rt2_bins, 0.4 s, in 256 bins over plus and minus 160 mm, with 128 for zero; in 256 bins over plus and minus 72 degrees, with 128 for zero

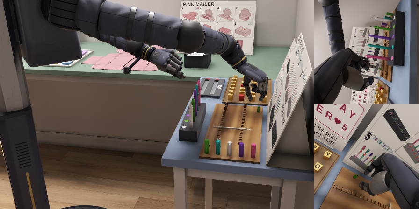R 678 -301 70, 1 -3 -100, 69 -72 3, 10, tips 15 29 125, 15 64 126, 7 43 74, -10 40 65, -21 39 59. L 487 -98 130, 68 -36 -64, 13 92 -37, 9, tips 15 -30 124, 15 -63 125, 6 -44 74, -10 -40 66, -21 -39 60. Base. Camera -205 -1308 615, 40 83 -39, 89 -45 -5

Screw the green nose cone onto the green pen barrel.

0 138 126 114 129 128 129 229 128 128 128 128 128 128 128 128 128 128 128 128 128 128 128 128 128 128 128 128 128 231 128 128 128 128 128 128 128 128 128 128 128 128 128 128 128 128 128 128
